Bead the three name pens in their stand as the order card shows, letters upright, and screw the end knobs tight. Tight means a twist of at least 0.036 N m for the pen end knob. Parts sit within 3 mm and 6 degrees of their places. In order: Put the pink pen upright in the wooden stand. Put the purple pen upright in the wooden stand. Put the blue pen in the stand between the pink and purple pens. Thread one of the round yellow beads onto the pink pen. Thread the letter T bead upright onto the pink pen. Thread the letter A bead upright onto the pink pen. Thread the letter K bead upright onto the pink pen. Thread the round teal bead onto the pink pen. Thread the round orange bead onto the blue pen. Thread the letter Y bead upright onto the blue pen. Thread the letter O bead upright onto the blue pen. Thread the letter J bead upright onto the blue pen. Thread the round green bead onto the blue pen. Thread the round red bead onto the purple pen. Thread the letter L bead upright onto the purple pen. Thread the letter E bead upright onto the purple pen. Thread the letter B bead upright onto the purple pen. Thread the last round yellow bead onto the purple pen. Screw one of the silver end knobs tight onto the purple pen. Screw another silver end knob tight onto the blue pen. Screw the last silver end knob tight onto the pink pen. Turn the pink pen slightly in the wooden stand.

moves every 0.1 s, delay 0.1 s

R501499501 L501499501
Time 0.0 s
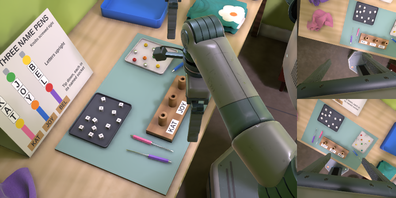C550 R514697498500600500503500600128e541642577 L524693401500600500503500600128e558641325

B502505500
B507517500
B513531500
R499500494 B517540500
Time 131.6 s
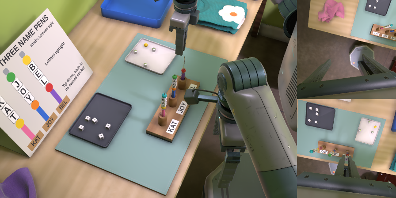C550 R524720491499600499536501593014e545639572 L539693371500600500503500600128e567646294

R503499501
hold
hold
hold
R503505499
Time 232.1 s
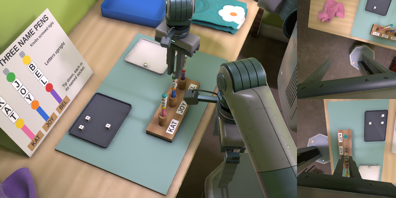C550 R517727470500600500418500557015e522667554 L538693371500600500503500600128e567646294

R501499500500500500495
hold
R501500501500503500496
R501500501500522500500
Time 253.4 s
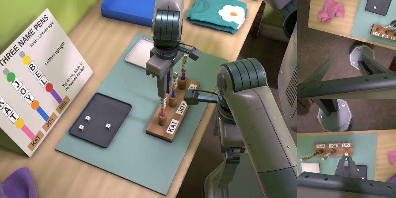C550 R508727448500600500426500433014e526627525 L538693371500600500503500600128e567646294

R500499500500553500500
hold
hold
hold
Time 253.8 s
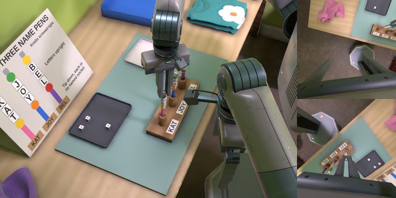C550 R508727448500600500404500471014e528623523 L538693371500600500503500600128e567646294

hold
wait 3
R502499502
hold
hold
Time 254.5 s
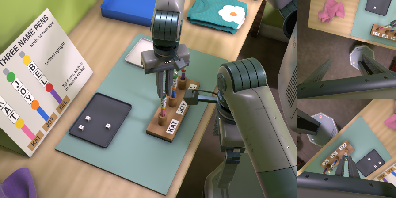C550 R508727448500600500404500473014e528623523 L538693371500600500503500600128e567646294

R501499502500501500500
hold
hold
hold
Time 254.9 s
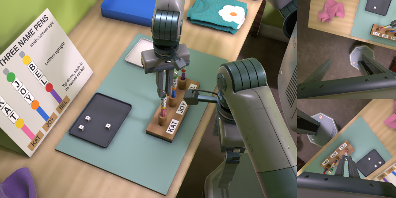C550 R508727449500600500404500473014e529622523 L538693371500600500503500600128e567646294

R501499502500475500510e496508504
R501498502500450500500
R501499502500429500500
R501499502500421500500
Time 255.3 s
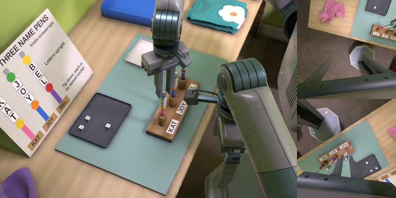C550 R508726449500600500422500438024e527626525 L538693371500600500503500600128e567646294

R501499502499419500500
R501499501499418500500e487529513
R501499501499418500500
R501500501500418501500
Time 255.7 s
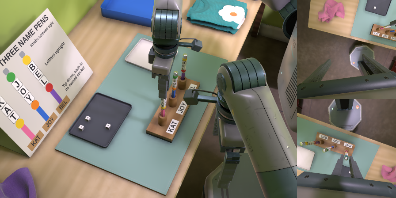C550 R508726449500600500499500400024e523635530 L538693371500600500503500600128e567646294

R501500501500419501500
R501499501500420500500e491524506
R501499501500421500500
R501499501500421500500
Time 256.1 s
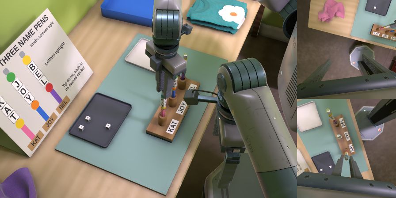C550 R508726449500600500576500435024e520643532 L538693371500600500503500600128e567646294

R501500501500421500500e492522504
R501500501500421500500
R501499501500422500500
R501499501500422500500
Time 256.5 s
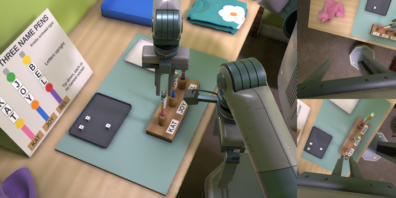C550 R508726449500600500599500515024e517650533 L538693371500600500503500600128e567646294

R501499501500422500500e495518501
R501500501500421500500
R501499501500421500500
R501499501500421500500
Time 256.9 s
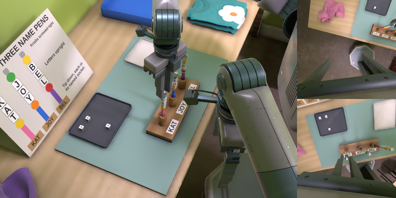C550 R508726449500600500553500585024e516656534 L538693371500600500503500600128e567646294

R501499501500422500500e495518498
R501500501500422500500
R501500501500422500500
R502500501500421500500e496515497
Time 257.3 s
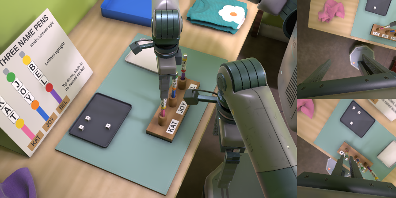C550 R508726449500600500471500596024e514661534 L538693371500600500503500600128e567646294

R502499501500428500500
R501499501500450501500
R501499501500473501500
hold
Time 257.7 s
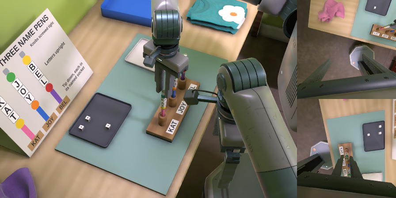C550 R508726449500600500420500560024e514664534 L538693371500600500503500600128e567646294

hold
R501499500500499500500
hold
hold
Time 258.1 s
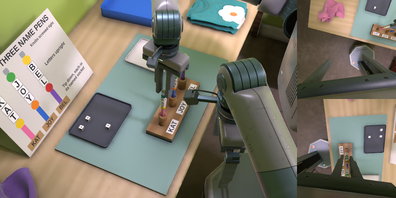C550 R508726449500600500418500558024e514664534 L538693371500600500503500600128e567646294

R501500501500524500487
R501500501500548500500e502491500
R501500501500568500500
R501500501500575500500
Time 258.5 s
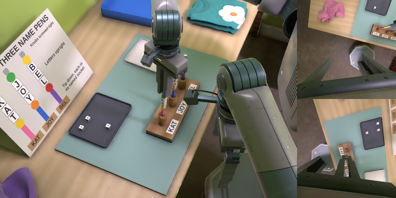C550 R508726449500600500446500584013e514662533 L538693371500600500503500600128e567646294

R502500501500577500500
R501500501500578500500e503486500
R502500501500578500500
R501500501500579500500e505481501
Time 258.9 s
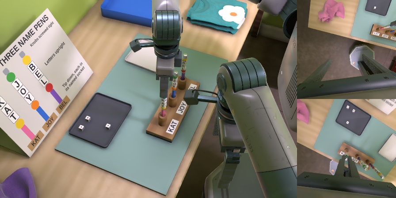C550 R508726449500600500527500596013e515658533 L538693371500600500503500600128e567646294

R501500501499579500500
R501500501499579500500
R501500501500578500500
R501499501500578500500e505482497
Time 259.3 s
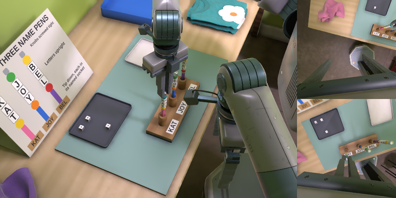C550 R508726449500600500590500543013e517652533 L538693371500600500503500600128e567646294

R501499501500578500500
R501499501500579501500
R501500501500579501500
R501500501500579501500e507479495
